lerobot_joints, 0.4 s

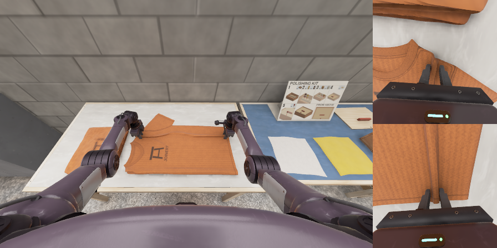R joints 37 6 2 38 -13 -74 -83, 608 -276 14, 1 0 -100, 100 0 1, 23. L joints 41 12 2 30 -23 -70 102, 609 327 14, 1 0 -100, 100 0 1, 22. Torso joints 868. Base. Head 0 52. Camera 131 0 771, 61 0 -79, 0 -100 0
{"right_j1.pos": 36.6, "right_j2.pos": 5.8, "right_j3.pos": 2.3, "right_j4.pos": 37.8, "right_j5.pos": -12.9, "right_j6.pos": -73.7, "right_j7.pos": -82.9, "right_grip.pos": 21, "left_j1.pos": 40.6, "left_j2.pos": 11.7, "left_j3.pos": 1.7, "left_j4.pos": 30.3, "left_j5.pos": -22.8, "left_j6.pos": -69.6, "left_j7.pos": 102.5, "left_grip.pos": 20, "t1.pos": 867.7, "forward.pos": 0.0, "left.pos": 0.0, "turn_left.pos": 0.0, "pan.pos": 0.0, "tilt.pos": 52.1}

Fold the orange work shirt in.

{"right_j1.pos": 35.3, "right_j2.pos": 5.8, "right_j3.pos": 2.4, "right_j4.pos": 39.1, "right_j5.pos": -13.2, "right_j6.pos": -74.1, "right_j7.pos": -82.7, "right_grip.pos": 12, "left_j1.pos": 39.2, "left_j2.pos": 11.8, "left_j3.pos": 2.1, "left_j4.pos": 31.8, "left_j5.pos": -23.4, "left_j6.pos": -70.2, "left_j7.pos": 102.9, "left_grip.pos": 12, "t1.pos": 867.2, "forward.pos": 0.0, "left.pos": 0.2, "turn_left.pos": 0.0, "pan.pos": -0.1, "tilt.pos": 52.1}
